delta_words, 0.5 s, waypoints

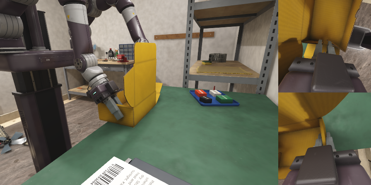R -71 226 475, 54 80 -26, -43 0 -90, 14. L 0 194 684, -5 91 -41, -91 13 40, 20. Base. Camera 1126, -1 29 96, 100 2 0

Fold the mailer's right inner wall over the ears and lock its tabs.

R down 21 away 1 ccw 1 tipleft 1 close 4 L left 1 down 4 away 1 tipaway 0 open 1 B500500500
